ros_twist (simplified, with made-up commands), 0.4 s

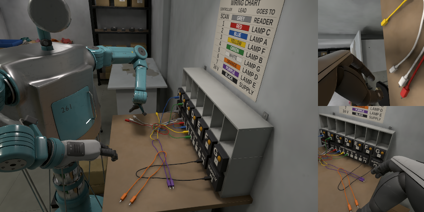R 363 -199 295, -24 46 -85, 82 57 8, 96, tips 15 -12 123, 21 106 124, 4 106 125. L 146 447 91, -67 6 -74, -8 -100 0, 14, tips 16 -26 124, 15 -68 126, 6 -43 74. Base. Camera 683 -537 692, -30 84 -46, 93 36 3

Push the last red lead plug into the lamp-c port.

right_twist: {linear: {x: 0.000, y: 0.000, z: 0.000}, angular: {x: 0.00, y: 0.00, z: 0.00}}
right_gripper: {position: 0.096}
right_thumb: {thumb_x: 0.000, thumb_y: 0.000, thumb_z: 0.000}
right_index: {index_x: 0.000, index_y: 0.000, index_z: 0.000}
right_middle: {middle_x: 0.000, middle_y: 0.000, middle_z: 0.000}
left_twist: {linear: {x: -0.062, y: -0.027, z: -0.088}, angular: {x: 0.00, y: 0.00, z: 0.00}}
left_gripper: {position: 0.014}
left_thumb: {thumb_x: 0.000, thumb_y: 0.000, thumb_z: 0.000}
left_index: {index_x: 0.000, index_y: 0.000, index_z: 0.000}
left_middle: {middle_x: 0.000, middle_y: 0.000, middle_z: 0.000}
cmd_vel: {linear: {x: 0.000, y: 0.000}, angular: {z: 0.000}}
